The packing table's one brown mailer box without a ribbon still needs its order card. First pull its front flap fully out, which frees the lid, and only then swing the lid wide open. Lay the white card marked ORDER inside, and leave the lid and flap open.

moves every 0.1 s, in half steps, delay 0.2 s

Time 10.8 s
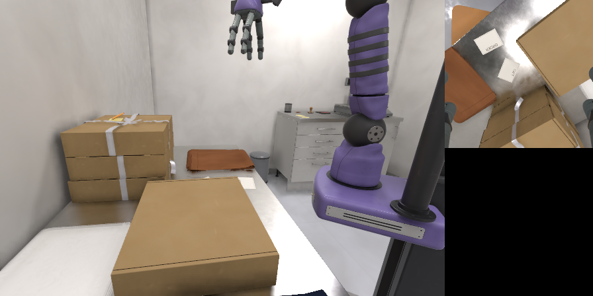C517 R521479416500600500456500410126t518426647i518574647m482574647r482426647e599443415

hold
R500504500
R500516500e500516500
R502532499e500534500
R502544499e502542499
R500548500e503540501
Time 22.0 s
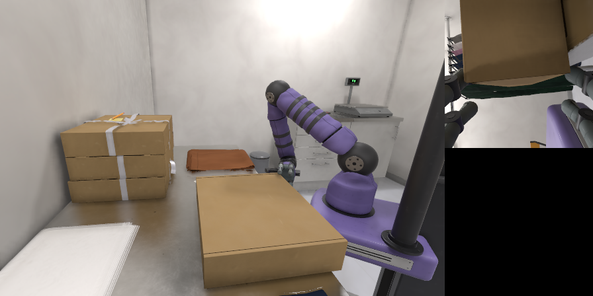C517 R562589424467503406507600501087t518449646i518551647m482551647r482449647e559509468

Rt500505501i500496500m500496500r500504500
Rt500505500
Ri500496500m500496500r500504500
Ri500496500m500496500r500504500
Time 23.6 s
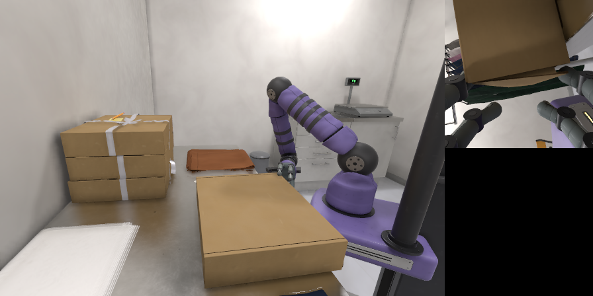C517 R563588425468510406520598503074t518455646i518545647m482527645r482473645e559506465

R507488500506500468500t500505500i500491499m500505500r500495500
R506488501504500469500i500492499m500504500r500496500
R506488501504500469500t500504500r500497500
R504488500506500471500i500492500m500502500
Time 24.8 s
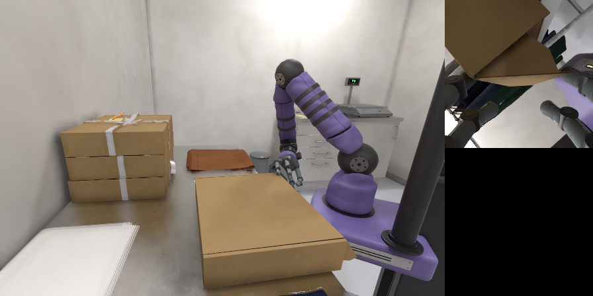C517 R566584425477530407562578510077t518454646i518546646m482529645r482471645e562492448

R504506500498500515500t500500501i500501500
R502508496495500522500t500499500i500501500m500501500r500499500e491522527
R499508494495502526500t500498500i500502500e490526530
R499506491496502531500t500497500i500503500m500502500r500497500
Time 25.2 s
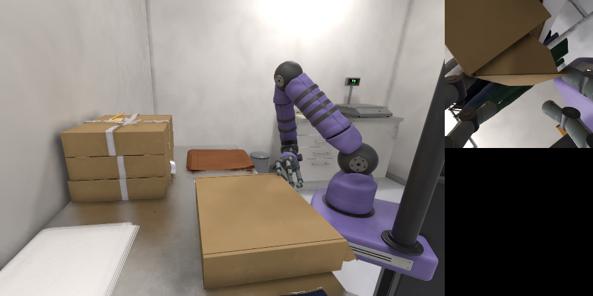C517 R566585425476528407557581510078t518453647i518547647m482531645r482469645e562493450

R502502492496500535500m500506501r500494501
R505498492494500536500t500496500i500504500m500515501r500485501
R509498492493502535500t500501500i500499500m500512501r500489501
R515500493495502534500t500503500i500497500r500492500
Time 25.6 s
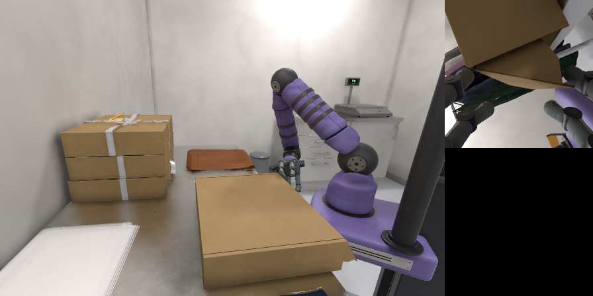C517 R566585423469517406534594506084t518450647i518550647m482534646r482465646e561498458

R516500492495500534500t500505500i500497500m500501500r500500499
R519500493493500535500t500506500i500495500m500499500r500501500
R520502495493502535500t500505500i500495500m500496500r500504500
R520504495493502535500t500504500i500495500m500496500
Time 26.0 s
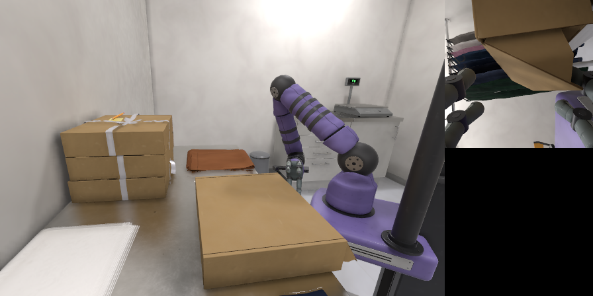C517 R569585421466504406508600501079t518453647i518548647m482544647r482456646e563504467

R517504494493500535500t500504500i500495500m500495500r500505500
R516506495495500534500t500505500i500495500m500495500r500505500
R516506495496502531500t500505500i500495500m500495500r500505500
R514504496494502529500t500505500i500495500m500495500r500505500
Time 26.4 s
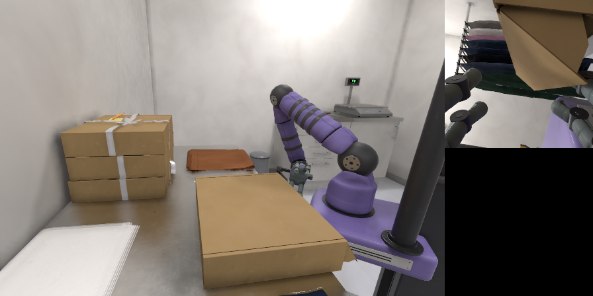C517 R573585420465489407481598496069t518459647i518543646m482540647r482460646e566513478

R510504496495500526500t500505500i500501500m500495500r500505500e505534523
R507504496496500524500t500505500i500501500m500495500r500505500e501530516
R507504496496500521500t500505500i500501500m500495500r500505500
R503502498497500518500t500505500m500495500r500505500
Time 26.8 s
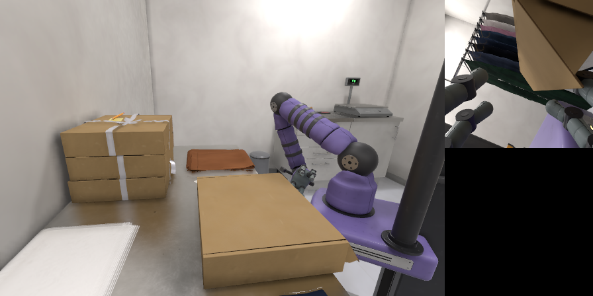C517 R575586419468479408460592493061t518465647i518542647m482534647r482466646e568521485

R501500497498500515500t500502500i500495500
R498500497499500510500t500509498i500484498m500487497r500512497
R494498499499500506500t500512497i500479497m500483495r500517496
R493498500499500506500t500516495i500474495m500478493r500522493
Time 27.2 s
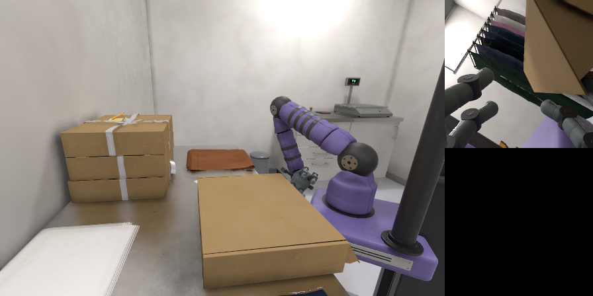C517 R576587419471473408449585491056t518470647i518541647m482529647r482471646e569525487

R493498500t500509497i500484497m500487496r500513496
R490498499t500506498i500489497m500491497r500509497
R489498497t500500501i500498499m500499500r500500501
R489498497501500497500t500501500i500497500m500499500r500501500
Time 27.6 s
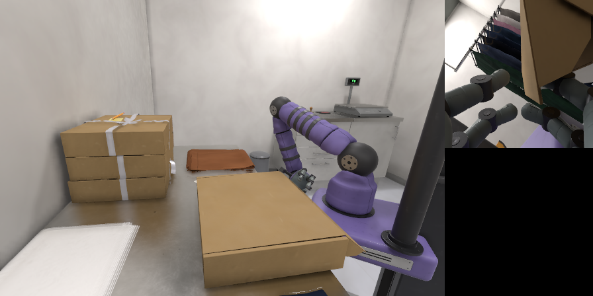C517 R575586419472471408446584490019t518484643i518519643m482509641r482491641e569526487

R489498497t500499500i500501501m500502501r500498501
R488498496501500494500t500501499i500498500m500499500r500501499
R487498498500500493500t500499500i500501500m500502501r500499500
R490500499t500501500i500498499m500499500r500502499
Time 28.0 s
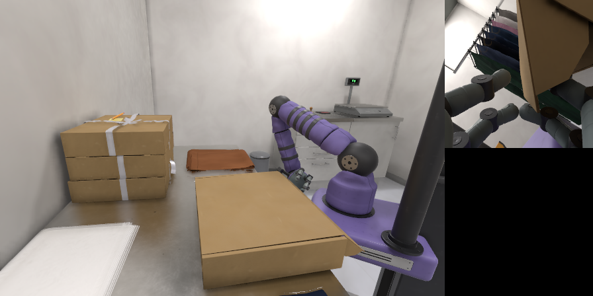C517 R572586418471472408448585491015t518485642i518517643m482508641r482492641e567524486

R493500500501500497500t500508499i500491498m500492499r500508499
R496500498t500510498i500488497m500489497r500511497
R499502498t500510497i500488496m500489496r500511496
Rt500509498i500487495m500486494r500515494
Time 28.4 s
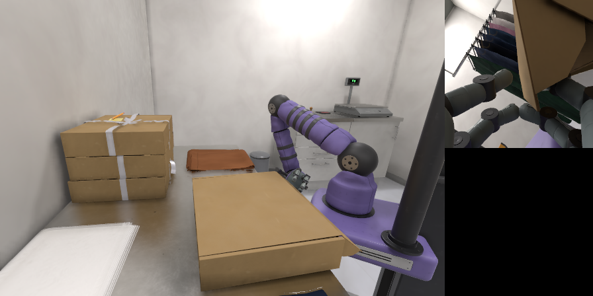C517 R570586418471474408451587491008t518490642i518514642m482506641r482493641e566523484

Rt500507499
Ri500488495m500485493r500516493
Rt500502500i500494498m500491497r500511496
Rt500503500i500493498m500490497
R500504500499500503500i500492497m500489496
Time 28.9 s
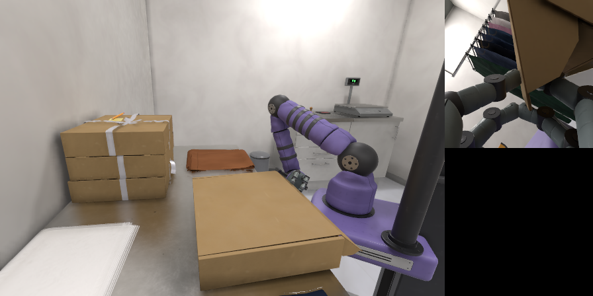C517 R570587418471474408451587491000t518497642i518510642m482505642r482494642e566524484

R500512500500500504500t500504499i500491497r500512496
R500514500499502506500t500505498i500490496m500488495r500513495
R502514499498502508500
R502510499499500510500i500489496m500487495r500514494
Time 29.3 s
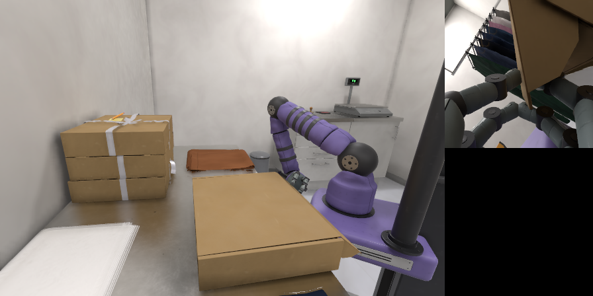C517 R570588418471473408449585491000t518497643i518511643m482505643r482494644e566525485

R500508500499500510500t500504499i500491497m500490496r500511496
R502508499497500511500t500501500i500497499m500497499r500504499
R502506499497500511500t500499500i500501500m500501500r500500499
R494498499t500499499m500502499r500499499
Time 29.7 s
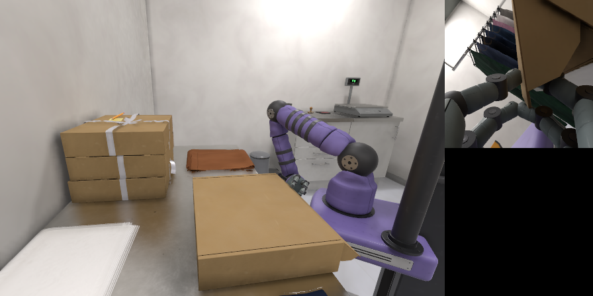C517 R570590418473470409443582490000t518497643i518511644m482504644r482493645e566530487

R487490498t500498499i500502499m500502499r500498499
R483484496t500497500i500502500m500503500r500498500
R485484495t500498500
R491490496t500493502i500506501m500509502r500494501
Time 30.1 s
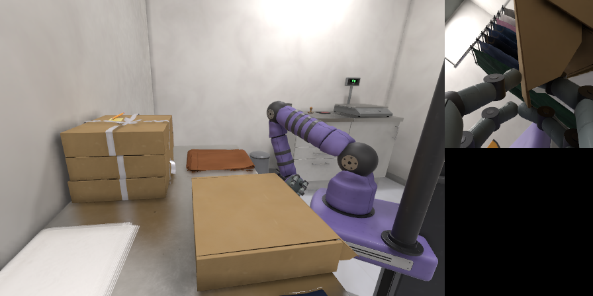C517 R568590418474468409440579489002t518495643i518513644m482506643r482491644e566530487

R496494500t500491503i500509502m500512503r500493502
Rt500491503i500510502m500513503r500493502
Rt500494502i500508502m500512503
Rt500499501i500503501m500503502r500500501
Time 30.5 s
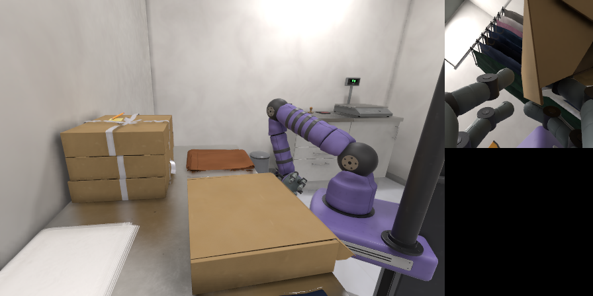C517 R567588417474468409440579489015t518489645i518519645m482512645r482487645e565528486

Rt500504499i500492498m500494498r500507498
Rt500511496i500481495m500482494r500516494
Rt500516493i500472490m500475489r500523489
Rt500514493i500476490m500479490r500520489
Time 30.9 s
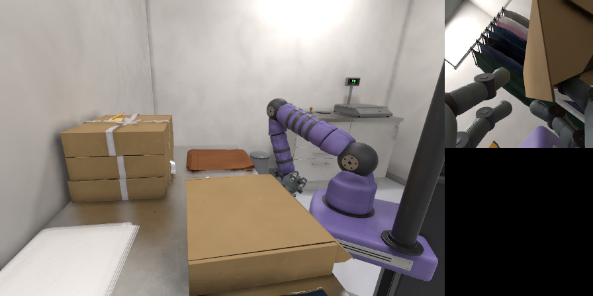C517 R567588417474468409440579489026t518485646i518526647m482518647r482485647e565527486

Rt500492504i500502503m500508504r500490504
Ri500509505m500506504r500494504
Rm500503504r500497504
Rm500499502
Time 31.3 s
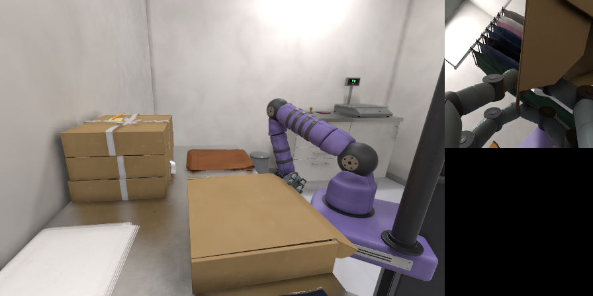C517 R567588417474468409440579489003t518492644i518511644m482508644r482493644e565528486

Ri500502500m500496500r500504500
Rm500501500r500505500
Rt500502499i500498499m500498499r500501499
Rt500508497i500488496m500489496r500509496
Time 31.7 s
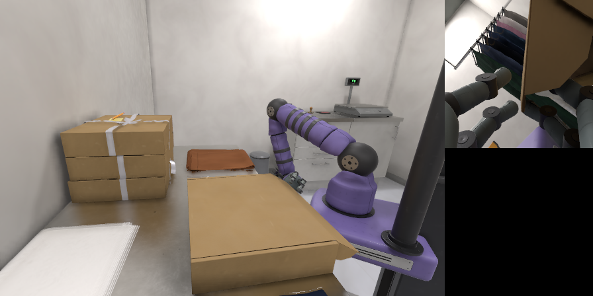C517 R567588417474468409440579489016t518486647i518518647m482510647r482492646e565528486

Rt500515493i500478491m500479490r500517490
Rt500517492i500475488m500475486r500522487
Rt500511494i500481490m500479487r500520488
Rt500510496i500481491m500478488r500522488
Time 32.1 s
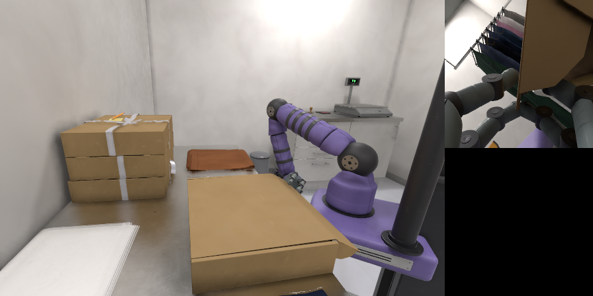C517 R567588417474468409440579489000t518495643i518509644m482505645r482496645e565528486

hold
hold
Rt500510495i500480490m500477487r500523487
Rt500511494m500476486r500524486
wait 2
R499496498501500497500
R496494498502500492500
R492492498503500486500
R489488497504500479500t500508496i500483492m500481490r500520490
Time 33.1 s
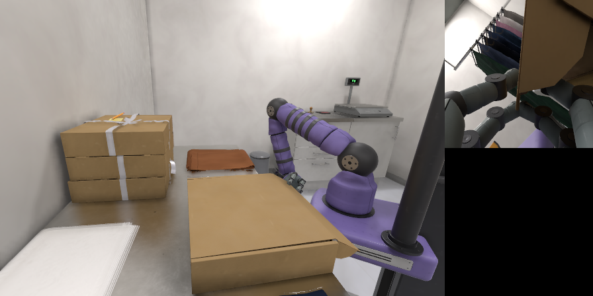C517 R566587417474469409441580489000t518496643i518509644m482504645r482496645e565527485

R483484496504500472500t500506497i500487494m500484492r500515492
R479482496506500468500e487448459
R478480495507500465500r500516492
R475480494507500465500t500509496i500485493m500481490r500518491
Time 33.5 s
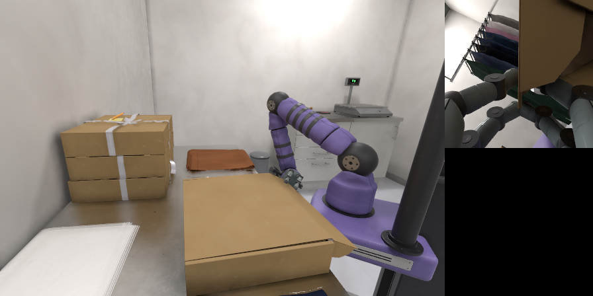C517 R564585417470475408454588492000t518495644i518508644m482505645r482496645e564520481

R475480494506502464500t500511495i500483491m500479488r500521489
R474480495506502464500t500512494i500481490m500476486r500523487
R471478494507500465500t500513493
R468478494505500466500t500513493i500480489m500476486r500523486
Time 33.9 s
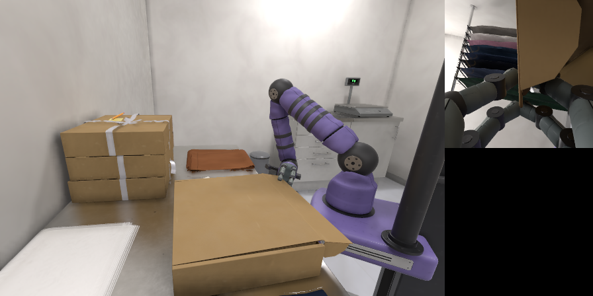C517 R558581415465489407479598497000t518495644i518508644m482505646r482496645e562507470

R471482494504502469500
R476486496505502474500
R482490497504502483500
R487494498501502490500
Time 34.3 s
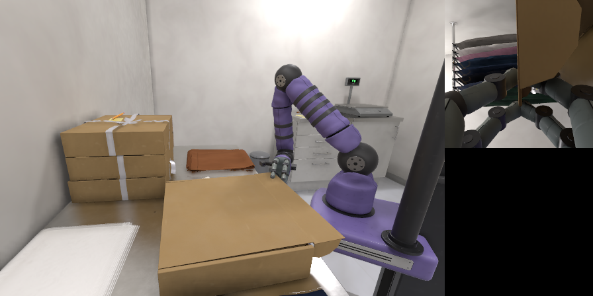C517 R551577414464504407507600502000t518495644i518508644m482505646r482497645e564495457

hold
R497498499
hold
hold
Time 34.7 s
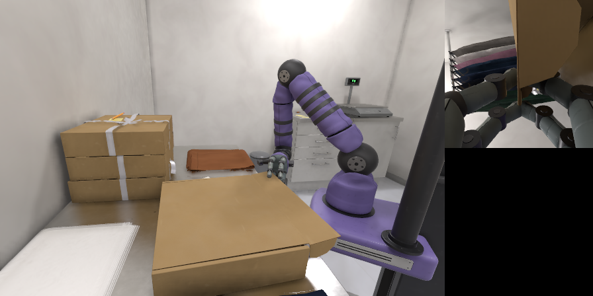C517 R549576414464507407514599502000t518495644i518508644m482506646r482498645e566491452

R496500498502500499500i500481490m500475486r500522487
R489500497502500496500t500511494i500483491m500477487r500520489
R479500496502502492500i500483492m500478488r500519490
R472500496503504489500t500510495i500484492m500478488r500518490
R469498496503504489500m500479489
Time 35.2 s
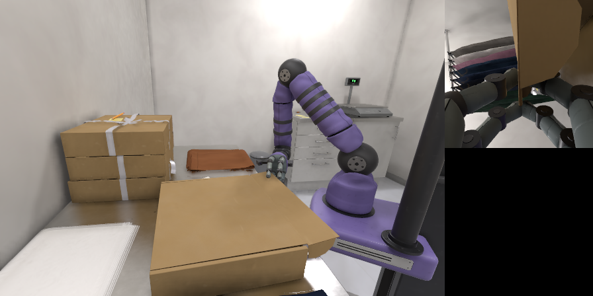C517 R548576414464508407514599503000t518495644i518508645m482506646r482498644e566490451

R469498496503502489500i500485492m500479489r500517491
R475500497502502492500t500510495i500485493m500479489
R485496498501502494500
R492478498503502493500
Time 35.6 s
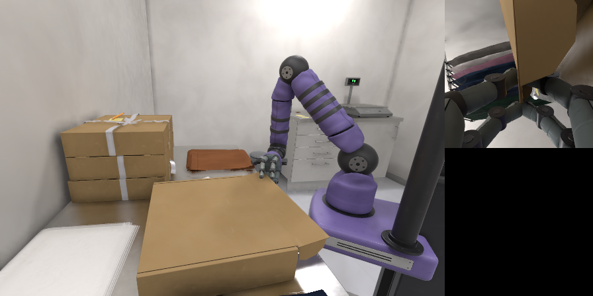C517 R541576413464513408523597505000t518495644i518508645m482507647r482498645e566488447

R494456499502500492500t500508496i500489495m500484492r500512494
R494438499502500487500t500503499i500496498m500494498r500505498
R490430499503502486500t500499500i500501500m500499500r500500499
R486422497503502486500t500499500m500501500r500499500
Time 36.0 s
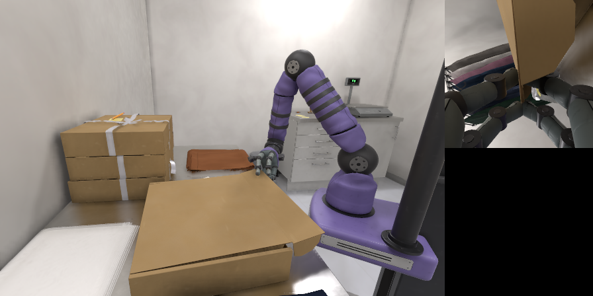C517 R539573412464516408527596506000t518495645i518508645m482507647r482498645e570483442

R482418494503502486500t500498500i500501500m500502500r500498500
R477412493504504488500t500498500i500502499m500503500r500497500
R471406492502506492500i500501499m500503500
R466400490502508499500t500492501i500508500m500511500r500488501
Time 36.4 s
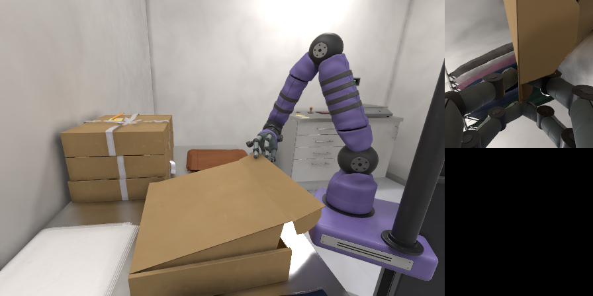C517 R536555412466523409538592509001t518493645i518510646m482507646r482497645e587473431

R460398489502512508500t500496501i500504500m500505500r500492501
R454398486501516516500t500491501i500510500m500508500r500488501
R449402486500518519500t500496500i500507500m500503500r500494501
R446404484499520522500t500491500i500511500m500507500r500490501
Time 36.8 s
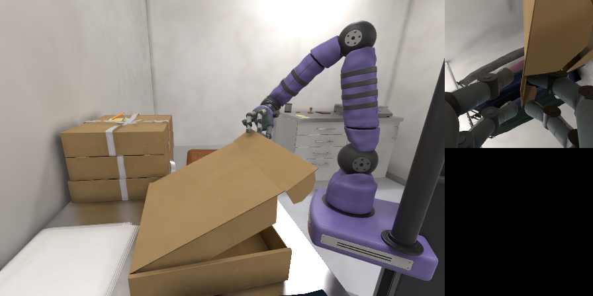C517 R529536410463526411541591509011t518488646i518515646m482513646r482491645e604468423

R441408480499522524500t500496501i500505501m500503500r500496501
R434416480500522523500t500491501i500506501m500508500r500491501
R426420479501524521500t500496500i500501500m500504500r500495500
R420426476502526515500t500491500i500505500m500509500r500491500
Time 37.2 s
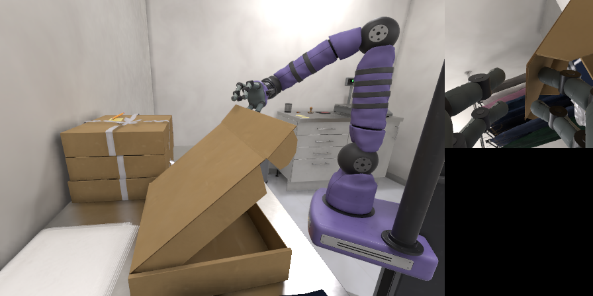C517 R516512406445518418526597504032t518479646i518527646m482520647r482480646e615466419

R417434476503526512500t500498500i500500499m500503500r500497500
R414446475504524510500t500493500i500505500m500507500r500493500
R413456476503524505500t500497500i500502500m500503500r500497500
R404464474505524504500t500492500i500508500m500508500r500492500
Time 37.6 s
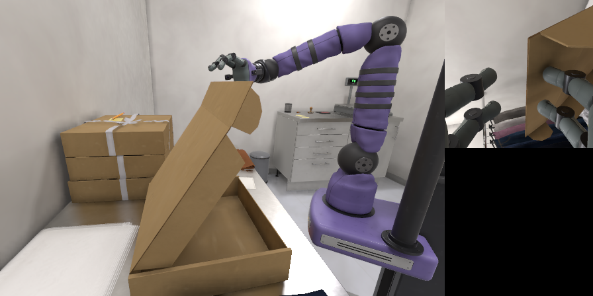C517 R498495401430512430514599503043t518472647i518531647m482527647r482473647e617466417

R396470472505524504500t500489500i500512500m500512500r500488500
R392478473505522504500t500489500i500512500m500512500r500488500
R391484471505520504500i500508500
R391494471504516502500
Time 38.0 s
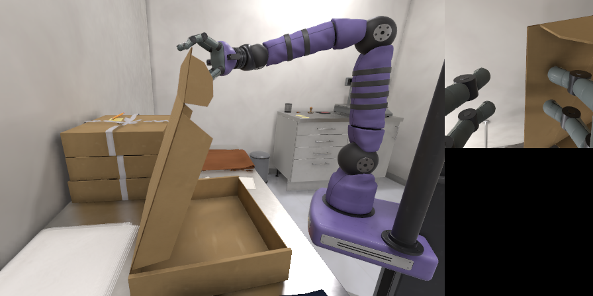C517 R477486396419511443511599503057t518464647i518537647m482534647r482465647e609467417

R392500473502512503500i500499500
R394508476501508502500e406530488
R400512479
R409516478
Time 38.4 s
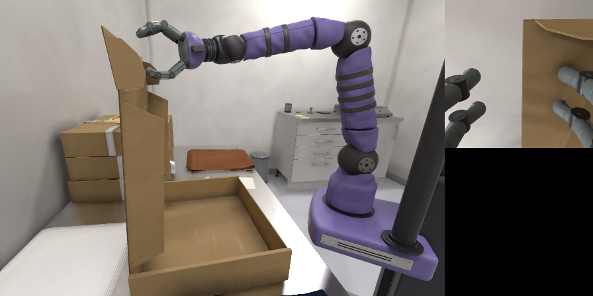C517 R453483390413510453509599504072t518457647i518545647m482542647r482457647e591470417

R418518485
R424520483
R430522485
R434522484
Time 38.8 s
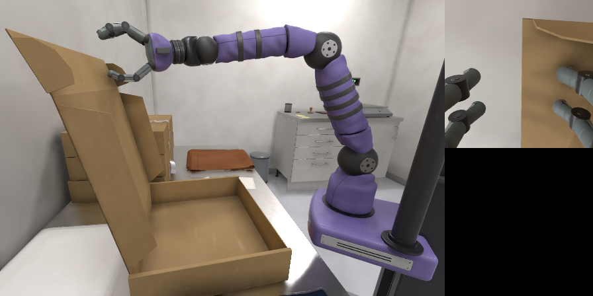C517 R435485386412511454510599505070t518457647i518543647m482543647r482457647e572478414

R439522486
R456518489
R474512495
R489504497
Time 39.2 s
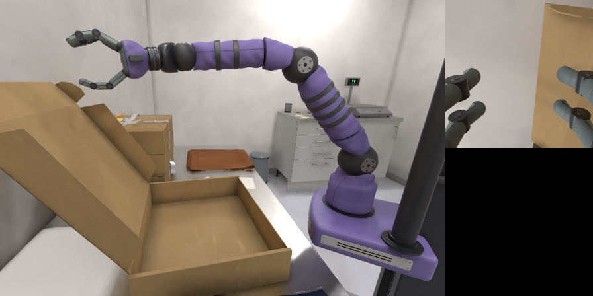C517 R418491382412511454510599505070t518457647i518543647m482543647r482457647e557489412

hold
hold
hold
hold
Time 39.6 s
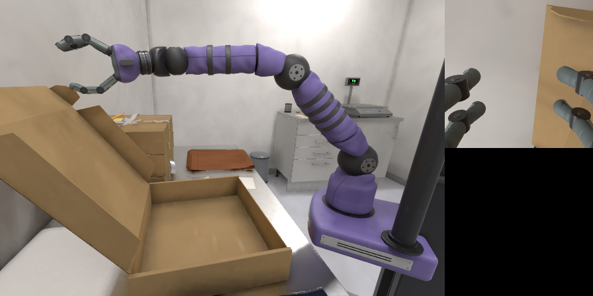C517 R415493381412511454510599504070t518457647i518543647m482543647r482457647e553492412

hold
R500498500
R500496500
hold
hold
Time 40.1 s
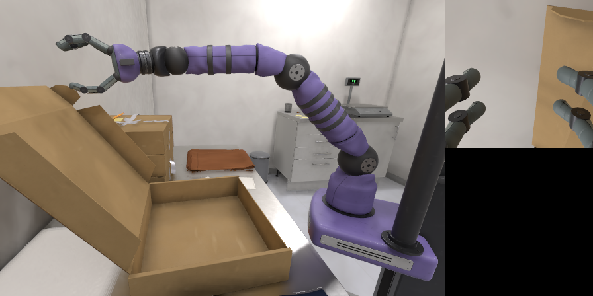C517 R415492381412510454509599504070t518457647i518543647m482543647r482457647e553492412

R501500502
hold
R507498503t500494500i500505500m500506500r500494500
R517500504t500489500i500511500m500512500r500489500
R537500510t500484500i500516500m500516500r500484500
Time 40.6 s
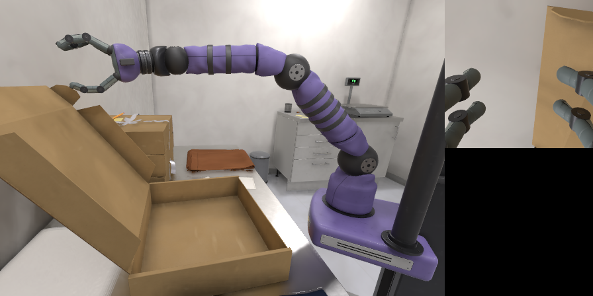C517 R415492382412510454509599504070t518457647i518543647m482543647r482457647e553492412

R560504517502500499500t500483500i500518500m500518500r500482500
R584506526502500496500t500487500i500514500m500513500r500486500
R603514533505500492500
R615524542507500489500
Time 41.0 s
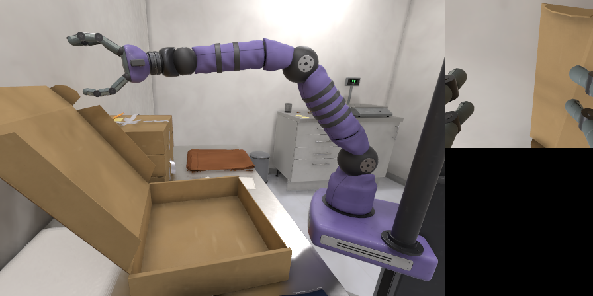C517 R422493384412511454509599505101t518441647i518558647m482558647r482442647e561485414

R618530547508500486500
R616538551508498483500
R612544553509498480500
R609550555511500479500
